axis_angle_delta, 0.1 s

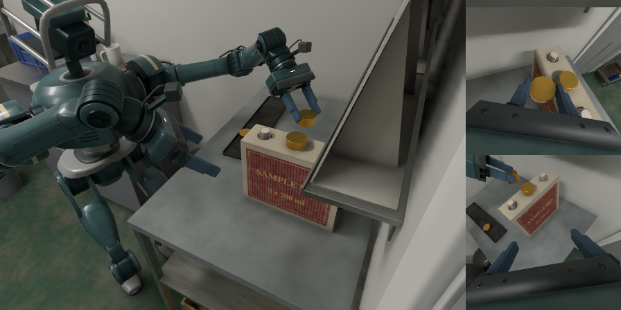R 589 22 287, 28 65 -71, 92 -39 1, 105. L 626 320 254, 74 -21 -64, -27 -96 0, 48. Base. Camera 983 -248 656, -59 52 -63, 70 72 -6

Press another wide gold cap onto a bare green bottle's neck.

right position: 0.0 0.0 0.0; rotation: 0.72 0.43 0.55 0.1
left position: 3.3 -2.7 1.1; rotation: 0.07 -0.03 1.00 6.5; gripper: 3.8
base: 0.0 0.0 0.0
